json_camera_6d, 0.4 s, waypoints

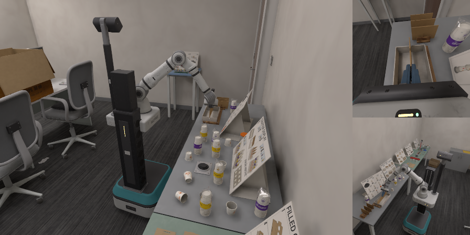R 308 -97 1880, 22 30 93, 96 11 -26, 2. Base. Camera 1606, -1 -90 -43
{"arm": {"position": [0.308, -0.097, 1.880], "rotation": [0.176, -0.948, 0.265, 0.960, 0.106, -0.260], "gripper": 0.002}, "base": [0.000, 0.000, 0.000]}

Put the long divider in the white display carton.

{"arm": {"position": [0.308, -0.082, 1.887], "rotation": [0.162, -0.962, 0.221, 0.960, 0.102, -0.262], "gripper": 0.000}, "base": [0.000, 0.000, 0.000]}
